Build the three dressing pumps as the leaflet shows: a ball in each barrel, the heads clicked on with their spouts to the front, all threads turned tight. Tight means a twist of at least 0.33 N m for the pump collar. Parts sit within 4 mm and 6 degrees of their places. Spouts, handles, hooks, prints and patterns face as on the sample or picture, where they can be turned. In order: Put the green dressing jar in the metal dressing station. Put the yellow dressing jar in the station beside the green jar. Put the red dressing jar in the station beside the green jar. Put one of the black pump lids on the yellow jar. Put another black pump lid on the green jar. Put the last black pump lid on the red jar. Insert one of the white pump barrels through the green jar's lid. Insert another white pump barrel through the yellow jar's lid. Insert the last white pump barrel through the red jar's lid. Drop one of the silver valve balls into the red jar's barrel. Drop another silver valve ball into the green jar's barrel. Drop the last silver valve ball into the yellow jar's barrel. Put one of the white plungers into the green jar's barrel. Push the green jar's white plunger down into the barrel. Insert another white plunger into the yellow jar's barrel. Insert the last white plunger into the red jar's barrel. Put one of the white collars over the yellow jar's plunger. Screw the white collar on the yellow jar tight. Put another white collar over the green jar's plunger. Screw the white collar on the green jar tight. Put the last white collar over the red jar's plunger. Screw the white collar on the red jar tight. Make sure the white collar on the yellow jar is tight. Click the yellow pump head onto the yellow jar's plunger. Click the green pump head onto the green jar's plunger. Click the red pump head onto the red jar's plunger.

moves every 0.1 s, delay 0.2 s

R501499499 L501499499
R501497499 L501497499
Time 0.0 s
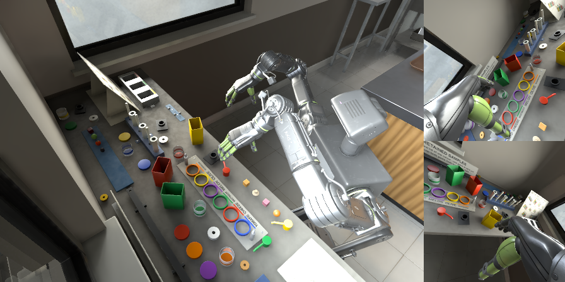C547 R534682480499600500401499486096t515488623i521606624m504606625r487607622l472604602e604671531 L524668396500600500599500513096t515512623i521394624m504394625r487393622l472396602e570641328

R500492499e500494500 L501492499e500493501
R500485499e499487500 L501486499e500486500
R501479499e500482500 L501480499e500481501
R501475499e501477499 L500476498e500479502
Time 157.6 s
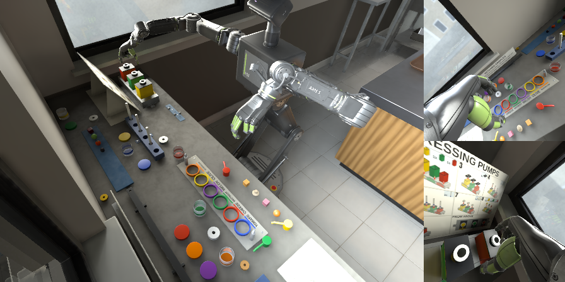C547 R378697593496600500401496511057t515497625i515595626m506543574r490540566l479539559e472652625 L529653407501600500584500555058t515489624i524417625m507417625r490460566l478461560e619636410

R526499476500491499500t500501499i500501499l500500501
R527499476500490499500t500502500i500498498
R527499476500490499500t500503499i500496496
R526499477499491499500t500504497i500494493
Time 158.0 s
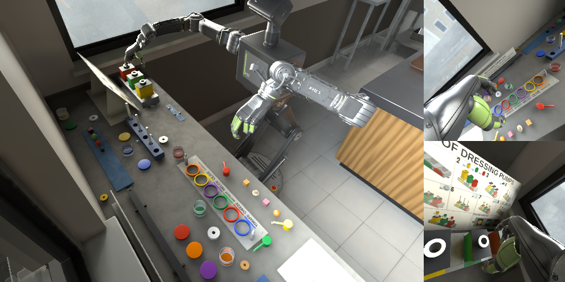C547 R389697582497600500400497497052t515501625i515592625m506543575r490540566l479539560e476654629 L529653407501600500584500555058t515489624i524417625m507417625r490460566l478461560e619636410

R526499477499491499500t500504496i500495492
R527499477500491500500t500505493i500496493
R527499476500491500500t500504494i500496493
R526499476500491499500t500505491i500497494
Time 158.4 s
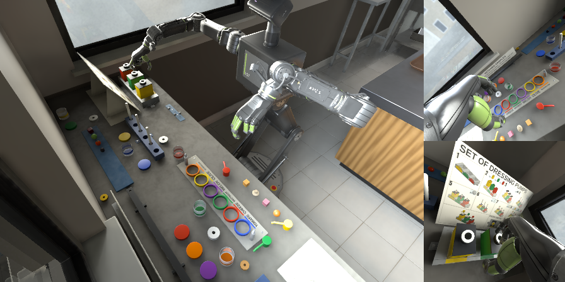C547 R401697572498600500402498482042t515506621i515584617m506543575r490540566l479539560e478655631 L529653407501600500584500555058t515489624i524417625m507417625r490460566l478461560e619636410

R526499476500490499500t500505491i501496493
R526499476500490499500t501505492i501497496
R526499477500491499500t501505495i501495498
R526500477499491499500
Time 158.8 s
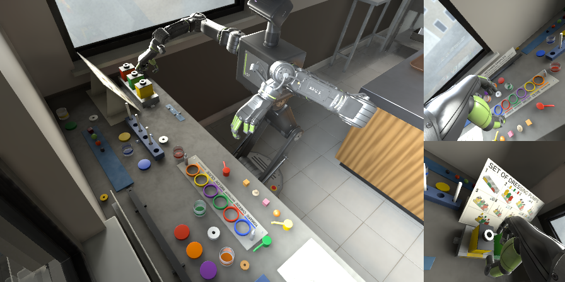C547 R412697561498600500405498468033t515513610i516579608m506543575r490540566l479539560e479655632 L529653407501600500584500555058t515489624i524417625m507417625r490460566l478461560e619636410

R526502477499491500500i500499499m500500499e498496498 Le500501500
R526509477500491500500t500504499i500496499m500500498r500500498l500500498
R526518477500490499500t500506499i500495500m501500500r500500499l501500500
R526529477500490499500r499500500
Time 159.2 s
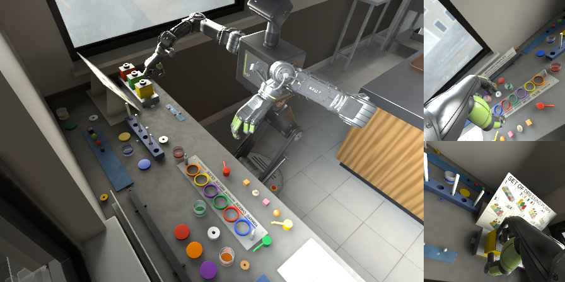C547 R423698550498600499410498456027t516517607i516575607m506543574r490540566l479539560e478654631 L529653407501600500584500555058t515489624i524417625m507417625r490460566l478461560e619636410

R525536478500491500500t501503500i501496501m500500501r500500501l500500501
R523540481499493500500
R519540484499494499500i500497500
R513538491500496499500t500503500
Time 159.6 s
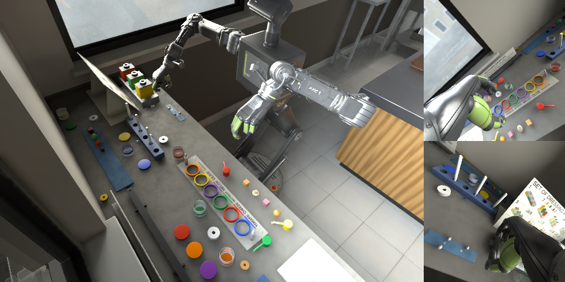C547 R433712540499600500417499444018t517523606i517569608m506543574r490540566l479539560e475655628 L529653407501600500584500555058t515489624i524417625m507417625r490460566l478461560e619636410

R507534496500498500500t500501500i500499500
R503529499t500502499i501497499m500500499r500500499l500500499
R501522500t500502500i500500499m500501500r499500500l501500500e496504496
R500512501i500501500e497500497
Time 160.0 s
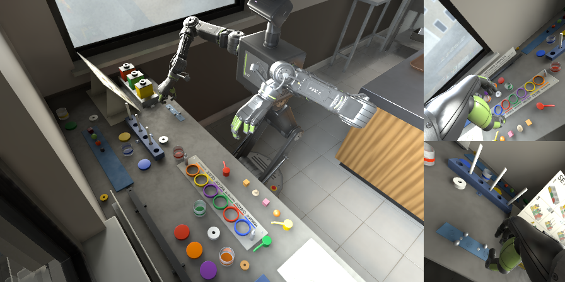C547 R438728536500600500420500439015t517525606i517567608m506543574r490540566l478539560e471658624 L529653407501600500584500555058t515489624i524417625m507417625r490460566l478461560e619636410

Rr500500501
hold
hold
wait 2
R500499501
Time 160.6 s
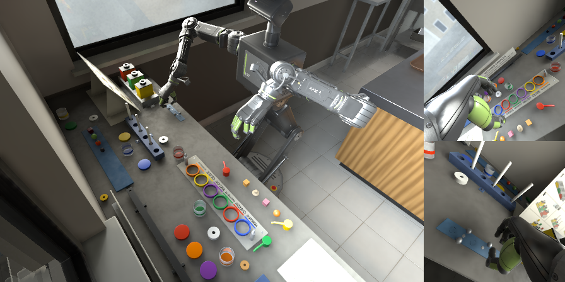C547 R438733536500600500420500440014t517527606i518568608m506544574r490540566l479539560e470659623 L529653407501600500584500555058t515489624i524417625m507417625r490460566l478461560e619636410

hold
R500499501
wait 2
R500504500
R500510500499499501500
R500512500
R501511500t500505500i500495500
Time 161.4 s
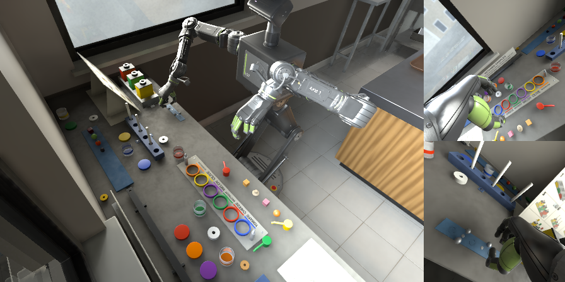C547 R437734536500600500420500440014t517527606i518568608m506544574r490540566l479539560e470659622 L529653407501600500584500555058t515489624i524417625m507417625r490460566l478461560e619636410

R501508501
R501505501i500495500
Rt501502500i501495500
Ri501495500
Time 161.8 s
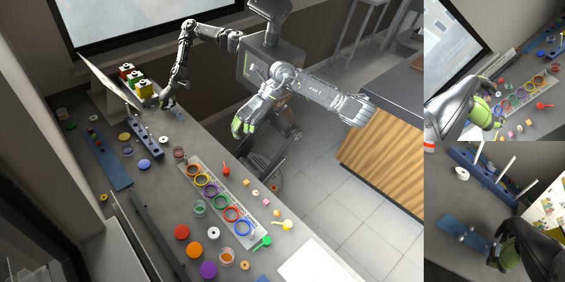C547 R437739536499600499421499439009t517530606i518564608m506544574r490540566l479539560e469661621 L529653407501600500584500555058t515489624i524417625m507417625r490460566l478461560e619636410

Rt500501500i500495500
Rt500502500i500495500
Rt500503500i501495500
Rt500501499i500498499r500500499
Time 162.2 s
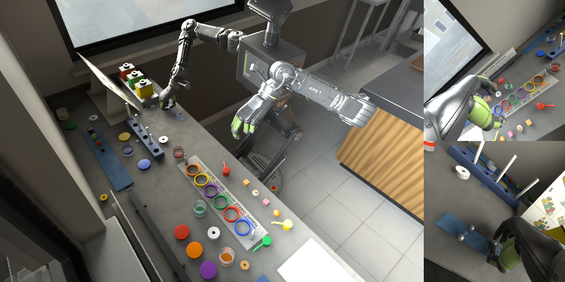C547 R437739536499600499421499439004t518532607i518559608m506544574r490540566l479539560e469661621 L529653407501600500584500555058t515489624i524417625m507417625r490460566l478461560e619636410

Rt501503497i501497497m500500498r500500498l500500498
Rt501505496i501495496m500500497r500500497l500500497
R500500500m500500497r500500497l501500497
Rt500506498i501493497m500500497r500500497l501501497
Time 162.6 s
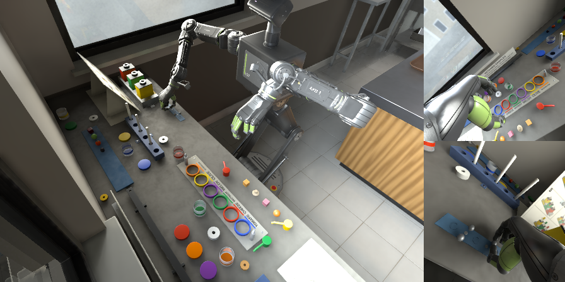C547 R437739536499600499421499439002t518533606i518557608m506544574r490540566l479539559e469661621 L529653407501600500584500555058t515489624i524417625m507417625r490460566l478461560e619636410

R501497500t500505498m500500497r500500497
R501489501m500500497r500500497l500500498
R501479501m500500497r500500497l500500498
R500466501
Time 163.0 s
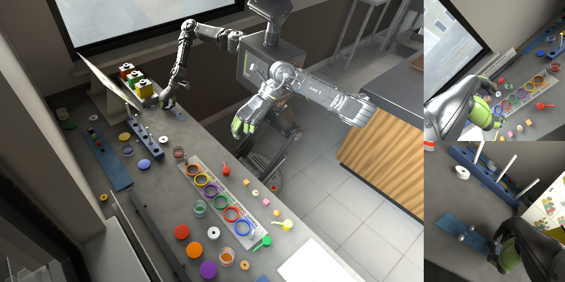C547 R437739536499600499421499439002t518534606i519557608m506544570r490540562l479540556e469661621 L529653407501600500584500555058t515489624i524417625m507417625r490460566l478461560e619636410

R500457502m500500497r500501497l500501498
R496452505501502500500
R491452509501503500500m500500497l500501498
R485454514500504500500
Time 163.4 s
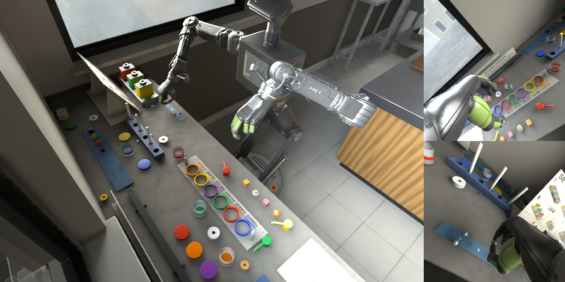C547 R437726536499600499421498439002t518534606i519557608m506544566r490540559l479540553e472658625 L529653407501600500584500555058t515489624i524417625m507417625r490460566l478461560e619636410

R481458519500506500500m500501498r499501499l500501499
R477462523500507500500
R474467525500508500500
R470479530500509500500r500502499
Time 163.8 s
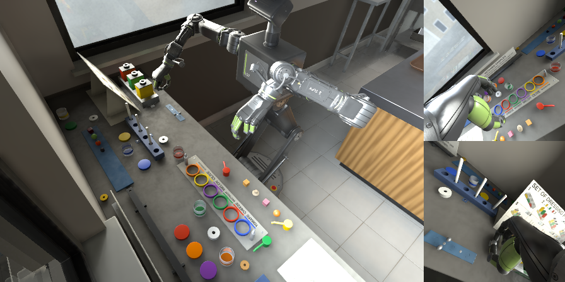C547 R431706542499600499417499444002t518534606i518557608m506545563r490541557l478541551e476655629 L529653407501600500584500555058t515489624i524417625m507417625r490460566l478461560e619636410

R467491533500510500500
R465497535500511500500
R464499535500511500500
R464499536501511501500
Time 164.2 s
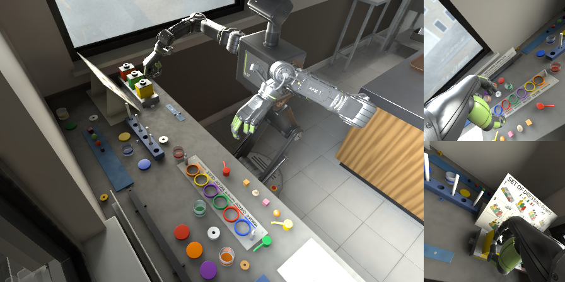C547 R418697555499600499410499456002t518534606i518557608m506545563r490543556l478542551e479655632 L529653407501600500584500555058t515489624i524417625m507417625r490460566l478461560e619636410

R465499535501511501500
R466499535500510500500e496495496 Le499500500
R465498535500510501500
R464497535500511501500
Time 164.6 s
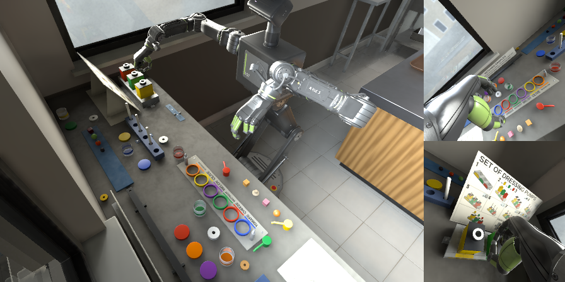C547 R401697571499600499404499472002t518534606i518557608m506545563r490543556l478542551e479655632 L529653407501600500584500555058t515489624i524417625m507417625r490460566l478461560e619636410

R465499535501511500500
R465499534501511501500
R466500534501511501500
R467502532500510501500
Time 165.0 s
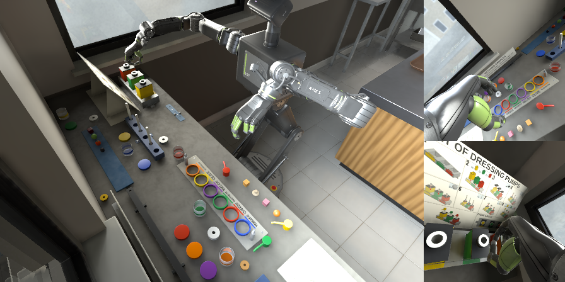C547 R386697586500600499401500487002t518534606i518557608m506545563r490543556l478542551e476653629 L529653407501600500584500555058t515489624i524417625m507417625r490460566l478461560e619636410

R470507529500509501500
R481513519500506501500
R493516508501503501500
R499510502
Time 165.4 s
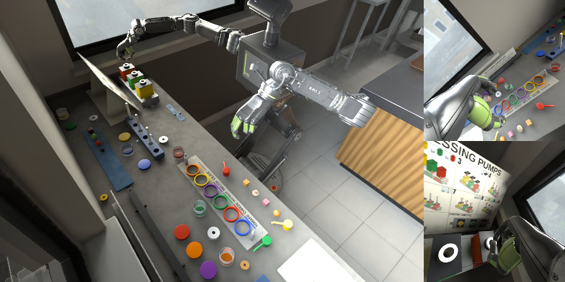C547 R371699601500600499400500502002t518534606i518557608m506545563r490543556l478542551e469652621 L529653407501600500584500555058t515489624i524417625m507417625r490460566l478461560e619636410

R501502500
hold
hold
hold
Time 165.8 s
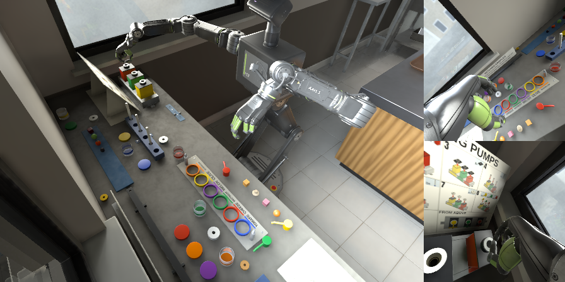C547 R368703603499600500400499505002t518534606i518557608m506545563r490543556l478542551e468654619 L529653407501600500584500555058t515489624i524417625m507417625r490460566l478461560e619636410

hold
R502499499
hold
hold
R502498499
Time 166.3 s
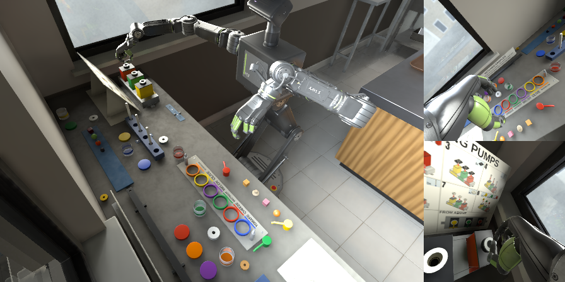C547 R369704603499600500400499505002t518534606i518557608m506545563r490543556l478542551e468654619 L529653407501600500584500555058t515489624i524417625m507417625r490460566l478461560e619636410

hold
hold
R500503500499500500500e498498497
R500507501499500499500
R500504500
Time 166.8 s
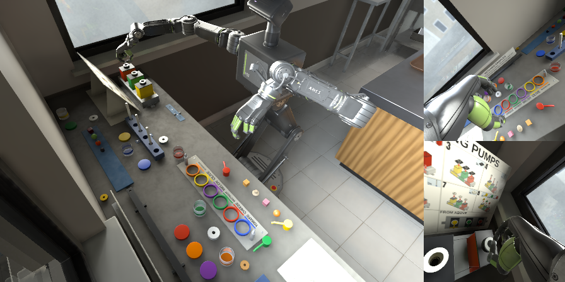C547 R369704603499600500400499505002t518534606i518557608m506545563r490543556l478542551e468654619 L529653407501600500584500555058t515489624i524417625m507417625r490460566l478461560e619636410

R501501500
hold
hold
hold
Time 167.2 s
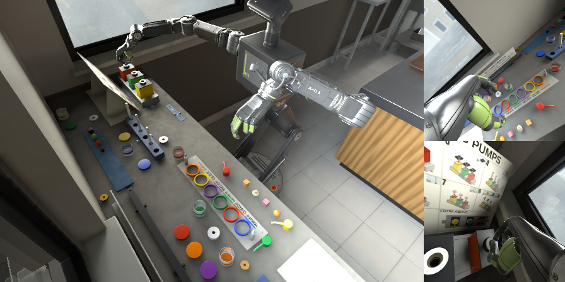C547 R368706603500600499400500505002t518534606i518557608m506545563r490543556l478542551e467653618 L529653407501600500584500555058t515489624i524417625m507417625r490460566l478461560e619636410

hold
R501499500t500503499i501496498
Rt499500500i500499500
Rt500498500i500502500
Rt500496500i499504500
R502499500t500491501i499510499m500499503r500499502l500499501
Rt500493501m500499506r500496503l501497503
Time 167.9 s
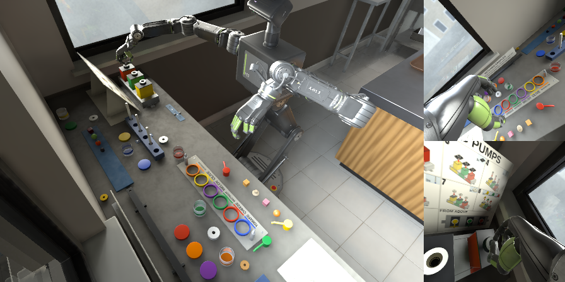C547 R368706603500600499400500505003t518533607i518558609m506545563r490543556l478542551e467654618 L529653407501600500584500555058t515489624i524417625m507417625r490460566l478461560e619636410

Rt500498500i500505500r500499505l501498505
Ri500501500m500500506r500499503
Rm500500505r500501505l500500502
Rm500499505l500500502
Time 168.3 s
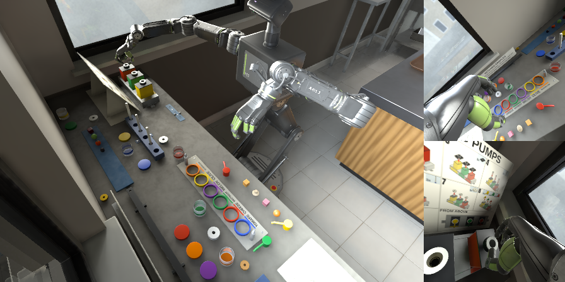C547 R368706603500600499400500505015t518525607i518567608m506544568r490540559l479539554e467654618 L529653407501600500584500555058t515489624i524417625m507417625r490460566l478461560e619636410

R501492499
R502483499r500500502l500500502
R509477492500497500500
R520477482500491500500l501500502
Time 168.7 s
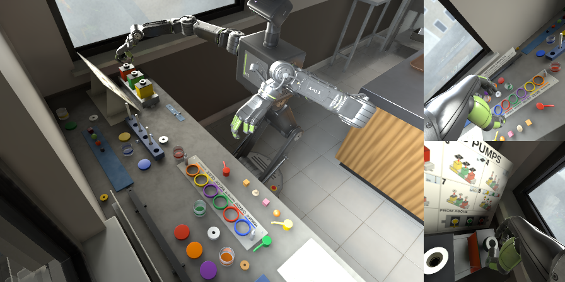C547 R368706603500600499400500505013t518527607i518567608m506543574r490541564l478539557e467653618 L529653407501600500584500555058t515489624i524417625m507417625r490460566l478461560e619636410

R529482473500487500500r500499501
R534491468500484500500
R537497465499483500500
R538499463499482500500
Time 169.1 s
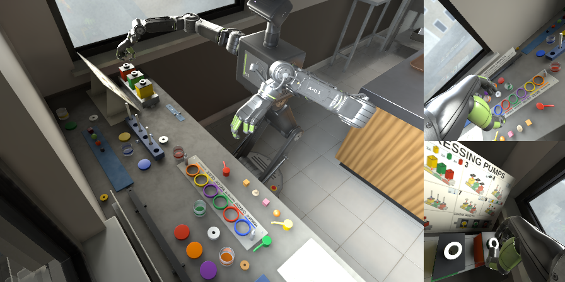C547 R375697596500600499400500494013t518527607i518567608m506543574r490541565l479539559e471652624 L529653407501600500584500555058t515489624i524417625m507417625r490460566l478461560e619636410

R537500463500482499500
R537500464500482499500
R538500464499483499500
R538499464499483500500
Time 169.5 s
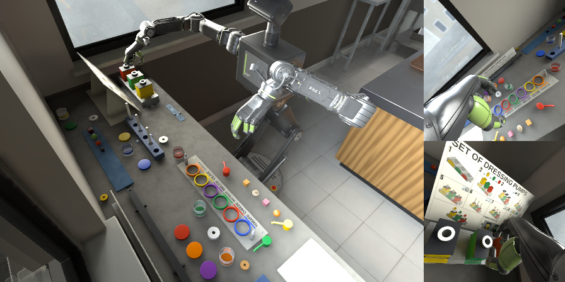C547 R391696580499600500405499468013t518527607i518567608m506543574r490540566l479539559e477654630 L529653407501600500584500555058t515489624i524417625m507417625r490460566l478461560e619636410

R537499464499482499500
R537499465499482499500
R537499465500483500500
R537500465500483500500e497496496
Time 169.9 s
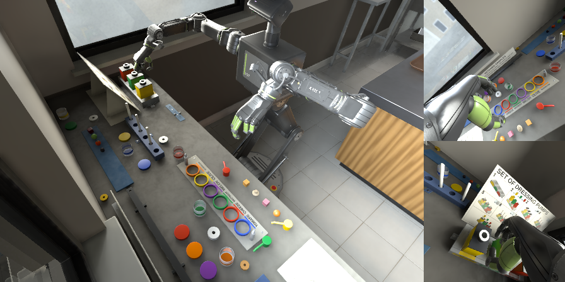C547 R407697564500600499417499444013t518527607i518567608m506543574r490540566l479539559e479655633 L529653407501600500584500555058t515489624i524417625m507417625r490460566l478461560e619636410

R536505465500483499500e496496495
R535512466499483499500e493497492
R534519469499484500500e492499491
R532523470500485500500
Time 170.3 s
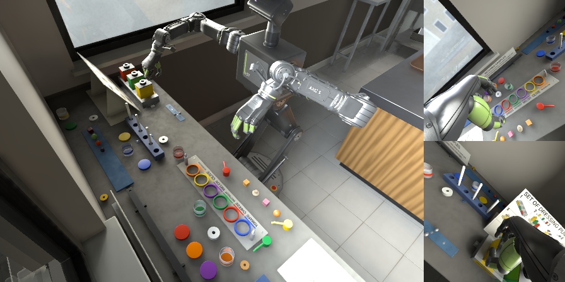C547 R422698548500600499435499424013t518527607i518567608m506543574r490540566l479539559e478654631 L529653407501600500584500555058t515489624i524417625m507417625r490460566l478461560e619636410

R531527472500486499500
R530528472499486500500
R528529474499486500500
R526530476500488500500
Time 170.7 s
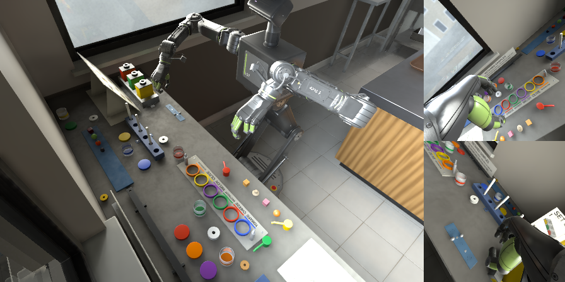C547 R436708534500600500454500411013t518527607i518567608m506543574r490540566l479539559e474654627 L529653407501600500584500555058t515489624i524417625m507417625r490460566l478461560e619636410

R519531483500492500500
R510532492499496500500
R504529498499498500500e494506492
R502524500e495503492
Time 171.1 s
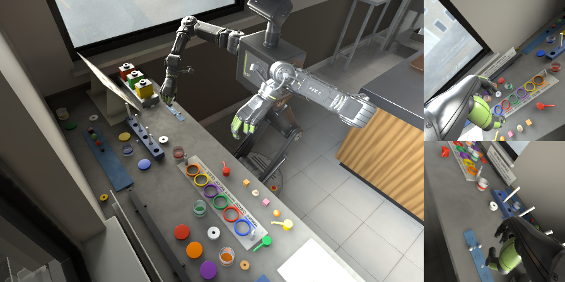C547 R447722524500600500470500405013t518527607i518567608m506543574r490540566l479539559e468656619 L529653407501600500584500555058t515489624i524417625m507417625r490460566l478461560e619636410

R500515501
hold
R501500501
hold
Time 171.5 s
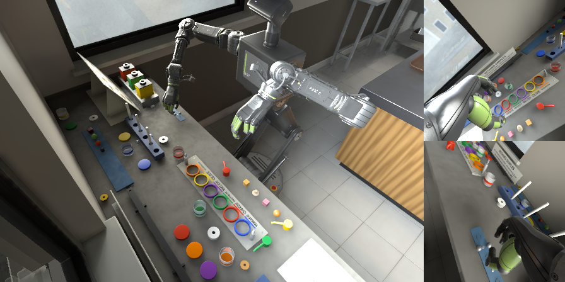C547 R447733523501600499472499404013t518527607i518567608m506543574r490540566l479539559e466658617 L529653407501600500584500555058t515489624i524417625m507417625r490460566l478461560e619636410

hold
hold
R500499501
R499499502
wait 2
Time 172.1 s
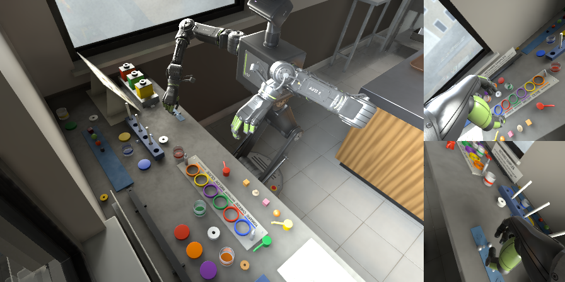C547 R447733523500600499472499404013t518527607i518567608m506543574r490540566l479539559e466658617 L529653407501600500584500555058t515489624i524417625m507417625r490460566l478461560e619636410

R501500500
R501505500500500501500
R500510499
R500512499500500501500
